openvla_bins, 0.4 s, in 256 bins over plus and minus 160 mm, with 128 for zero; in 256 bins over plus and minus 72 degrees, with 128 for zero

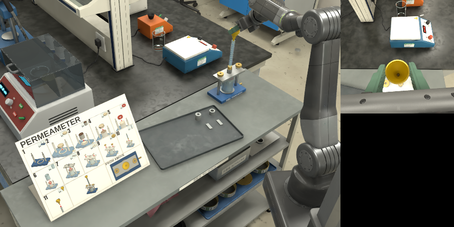R 279 -361 1653, -50 21 84, 72 -44 53, 43. Base. Camera 1140, 1 -76 -65

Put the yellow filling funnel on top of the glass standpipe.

128 135 134 128 128 128 86 128 128 128
